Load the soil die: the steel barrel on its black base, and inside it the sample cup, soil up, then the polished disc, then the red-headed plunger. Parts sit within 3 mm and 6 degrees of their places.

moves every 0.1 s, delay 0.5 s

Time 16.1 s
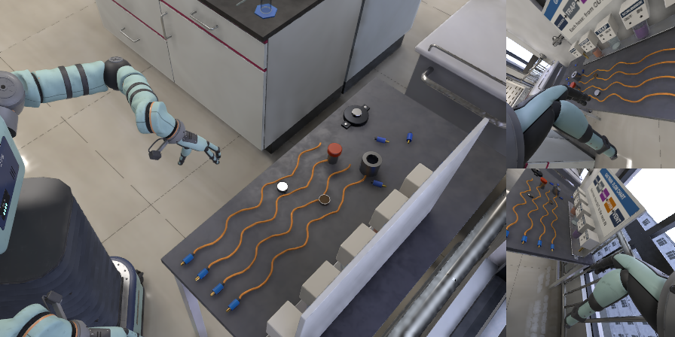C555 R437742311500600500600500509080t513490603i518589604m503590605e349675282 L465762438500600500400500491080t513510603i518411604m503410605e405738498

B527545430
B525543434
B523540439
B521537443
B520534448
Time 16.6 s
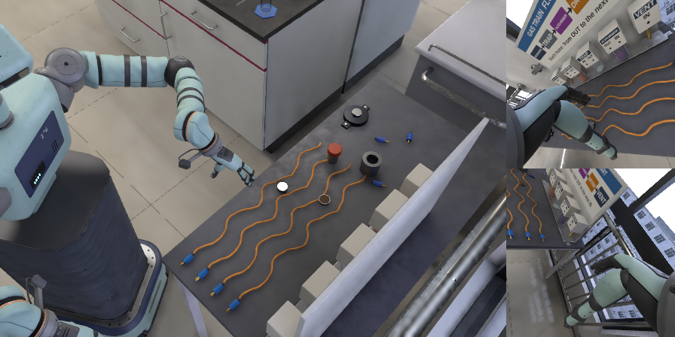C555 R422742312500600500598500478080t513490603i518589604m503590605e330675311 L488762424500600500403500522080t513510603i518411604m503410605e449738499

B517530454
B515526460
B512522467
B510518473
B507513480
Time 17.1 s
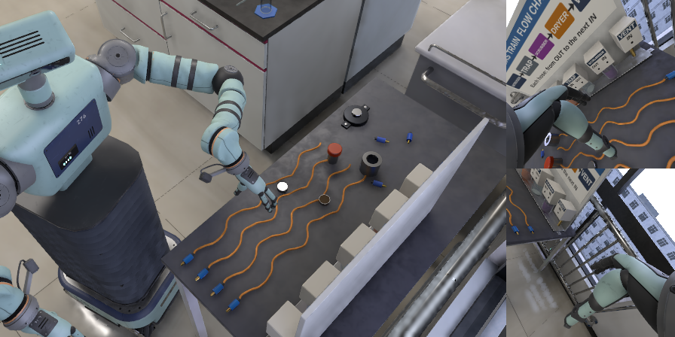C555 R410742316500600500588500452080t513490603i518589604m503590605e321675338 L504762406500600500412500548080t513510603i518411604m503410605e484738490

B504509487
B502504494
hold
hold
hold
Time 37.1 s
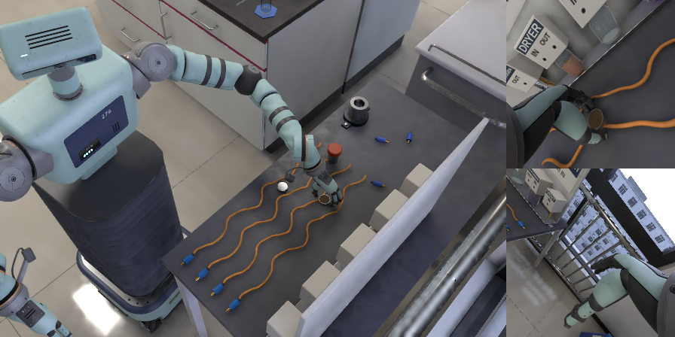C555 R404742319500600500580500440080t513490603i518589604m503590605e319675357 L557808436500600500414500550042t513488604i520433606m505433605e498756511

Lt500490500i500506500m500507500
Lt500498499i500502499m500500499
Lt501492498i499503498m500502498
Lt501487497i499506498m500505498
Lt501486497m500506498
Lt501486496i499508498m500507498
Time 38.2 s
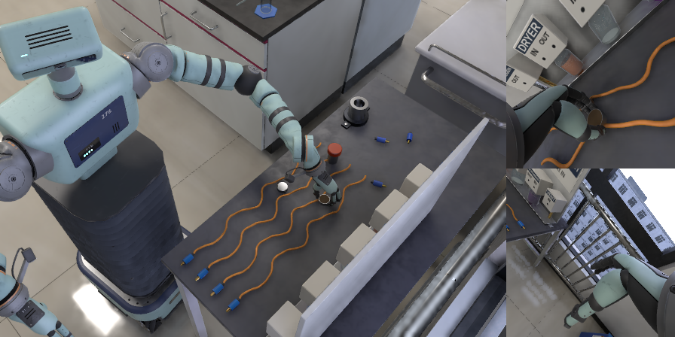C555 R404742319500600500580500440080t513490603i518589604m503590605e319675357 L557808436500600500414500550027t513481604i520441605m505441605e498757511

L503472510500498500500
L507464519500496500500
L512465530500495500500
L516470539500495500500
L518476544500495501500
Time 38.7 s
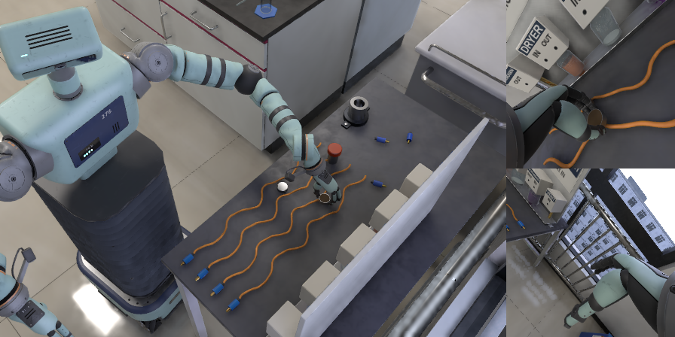C555 R404742319500600500580500440080t513490603i518589604m503590605e319675357 L557806436501600500414500550027t513481604i520442605m505441605e498756511

L519480546500494501500
L519484547500494500500
L519487548501495499500
L520489548501495500500
L520491548500494500500
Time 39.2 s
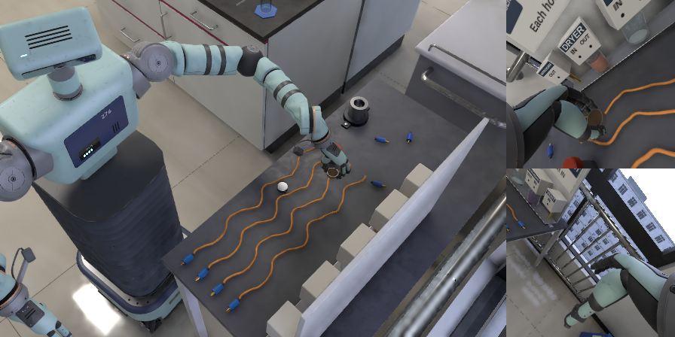C555 R404742319500600500580500440080t513490603i518589604m503590605e319675357 L563789451501600500410501543027t513481604i520442605m505441605e499746521

L519493549500494500500
L519495549500495500500
L520497549500495499500
L519498548501495499500
L518500546501495500500
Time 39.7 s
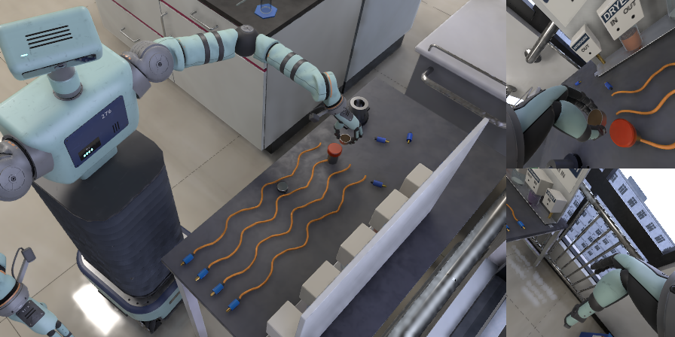C555 R404742319500600500580500440080t513490603i518589604m503590605e319675357 L574782478500600500406500533027t513481604i520442605m505441605e496737533

L517502543501495500500
L514504535501495499500
L511506526500496499500
L506506516
L502505508501499500500
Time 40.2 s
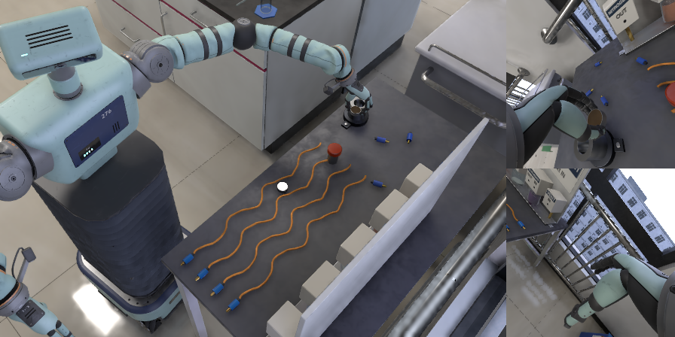C555 R404742320500600500580500440080t513490603i518589604m503590605e319675357 L584781503500600500403500525027t513481604i520442605m505441605e493734537

L500504503
L499502501
hold
hold
hold
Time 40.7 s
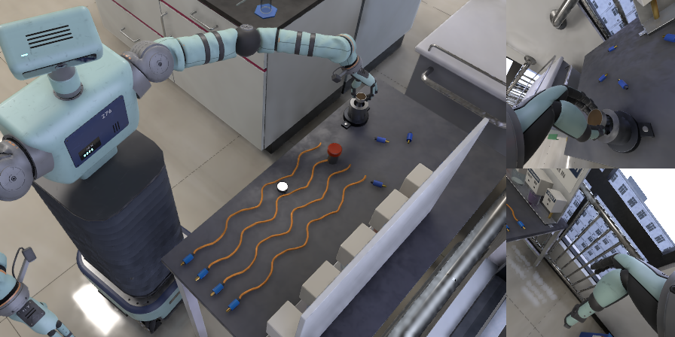C555 R404742320500600500580500440080t513490603i518589604m503590605e319675357 L592785521500600500402500518027t513481604i520442605m505441605e496737532

hold
hold
L499497499
hold
L498498499
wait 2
L499502501
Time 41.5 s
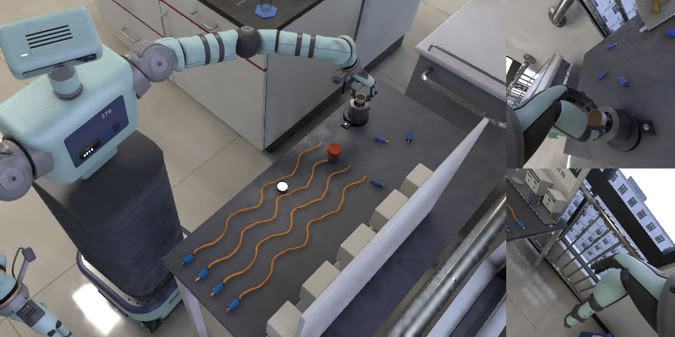C555 R404742319500600500580500440080t513490603i518589604m503590605e319675357 L592787522500600501402500517027t513481604i520442605m505441605e496737531

L499507501
L498507500
L498505500
L499502500
hold
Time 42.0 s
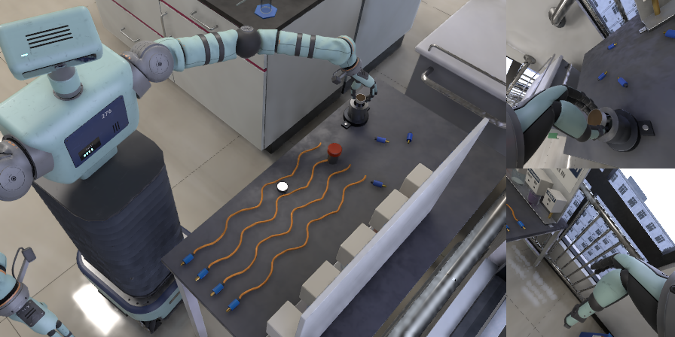C555 R404742320500600500580500440080t513490603i518589604m503590605e319675357 L592787521500600501402500517027t513481604i520442605m505441605e496737532

hold
Lt501489498i499506499m500505499
Lt500496500i500502500m500502500
Lt500501500i500499500m500499500
Lt500501500i500499500m500499500
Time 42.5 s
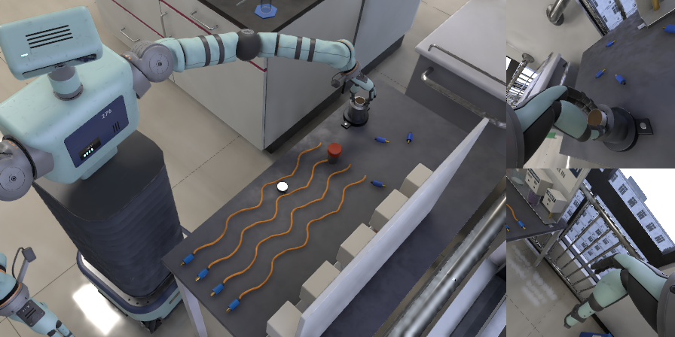C555 R404742320500600500580500440080t513490603i518589604m503590605e319675357 L592790521500600500402500517027t513481604i520442605m505441605e496739531

Lt500502500i500498500m500498500
Lt500502500i500497500m500497500
Lt500504500i500495500m500495500
hold
Lt500502500
hold
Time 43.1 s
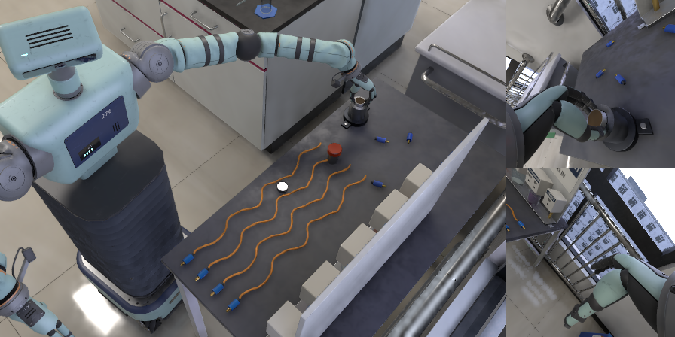C555 R404742319500600500580500440080t513490603i518589604m503590605e319675357 L592790521500600501402500517031t513483605i520440605m505440605e496739530

Li500499500
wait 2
L496493497t500501500i500498500m500499500
L491487492500501500500
L481487482500503499500i500499500
L472489472500504499500
L466491465499505500500
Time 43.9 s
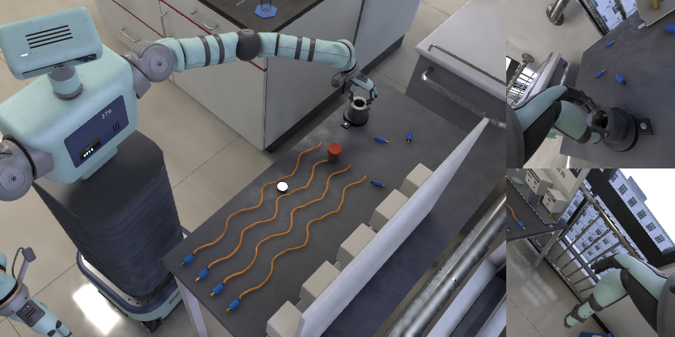C555 R404742319500600500580500440080t513490603i518589604m503590605e319675357 L592790521500600501402500517040t512487605i520435606m505434606e496739530

L463494461499506501500
L461497460499506501500
L461498460499506501500
L462499460500506501500
L462500460500506501500
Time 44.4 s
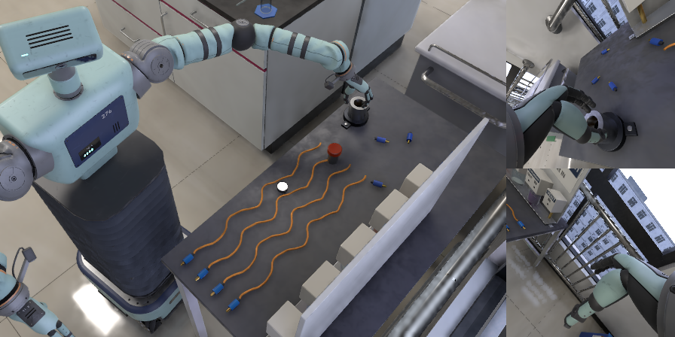C555 R404742320500600500580500440080t513490603i518589604m503590605e319675357 L585786513501600501402501521042t512488605i520433606m505434606e491735540

L462501460499506501500
L462502461499506501500
L462504461499506501500
L463506461499505500500
L464508461500505500500
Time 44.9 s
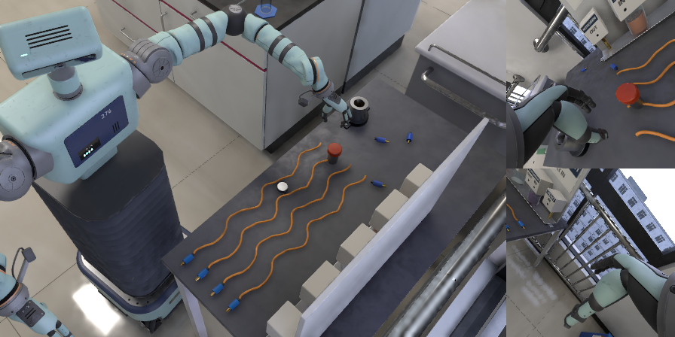C555 R404742319500600500580500440080t513490603i518589604m503590605e319675356 L564785491501600501405500531042t512488605i520433606m505434606e487729546

L464510462500506501500
L466513464499506501500
L469516468499505500500
L476518476500504500500
L484518484500503500500
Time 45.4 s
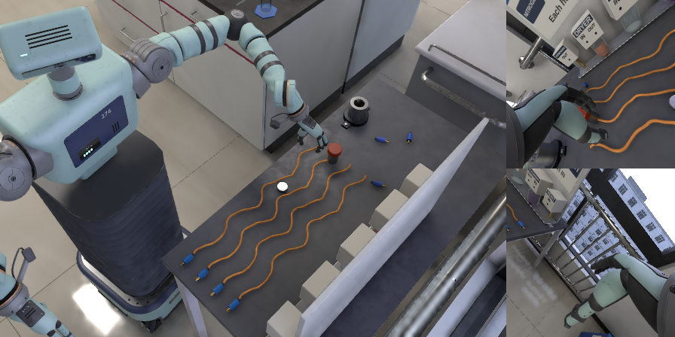C555 R404742319500600500580500440080t513490603i518589604m503590605e319675357 L544787469501600501409500541042t512488605i520433606m505434606e488733544

L491515492500503500500
L496511497
L498506500
L499503501
hold
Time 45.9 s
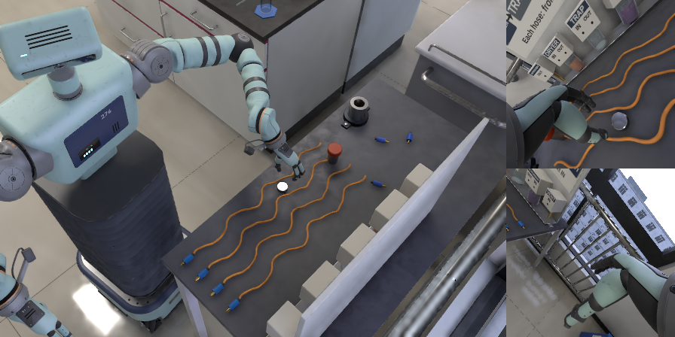C555 R404742319500600500580500440080t513490603i518589604m503590605e319675357 L527796450500600501413500550042t512488605i520433606m505434606e491748535

hold
hold
hold
L500499501
hold
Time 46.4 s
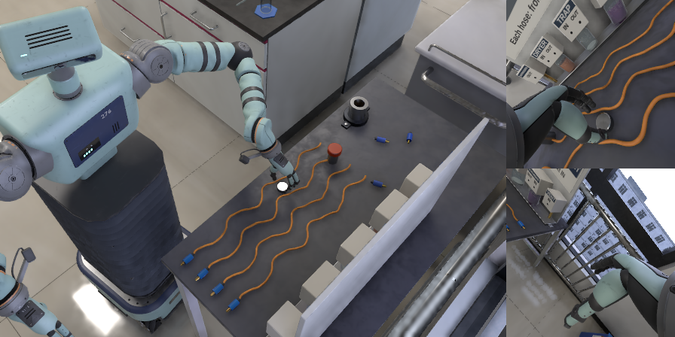C555 R404742319500600500580500440080t513490603i518589604m503590605e319675357 L525802448500600501415500552042t512488605i520433606m505434606e490753533

L500499501
hold
hold
L499505501
L499511501
L499512501
L500510501
L499505501
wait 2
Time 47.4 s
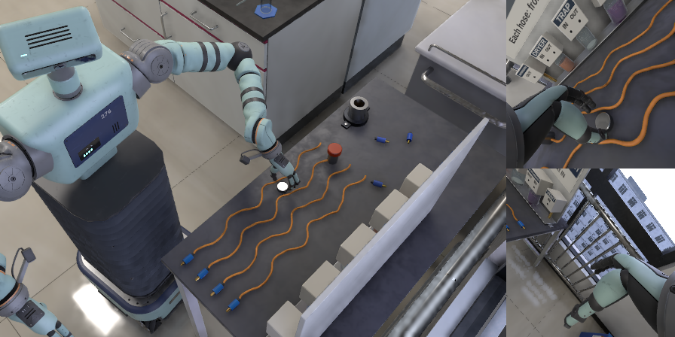C555 R404742319500600500580500440080t513490603i518589604m503590605e319675357 L525804448500600501414500552042t512488605i520433606m505434606e490753533

Lt500497500i500503500m500503500
L500499501t500491500i500509500m500509500
Lt500488500i500512500m500513500
Lt500493500i500507500m500506500
Lt501495499i499501499m500501499
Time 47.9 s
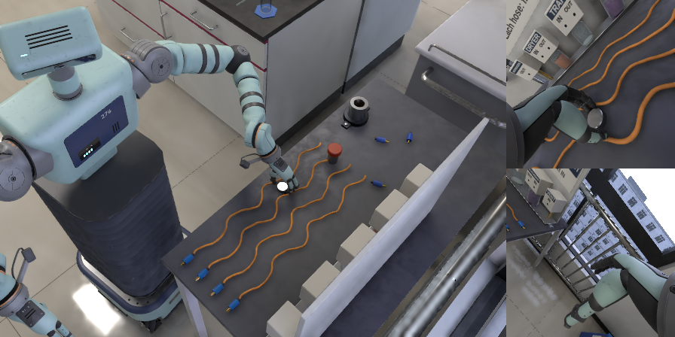C555 R404742319500600500580500440080t513490603i518589604m503590605e319675357 L525808448500600501415500552042t512488605i520433606m505434606e488756532

Lt501489497i499502499m500502498
Lt502486496i499505498m500505497
Lt501487497
L499498500t501487497i499509498m500508498
hold
hold
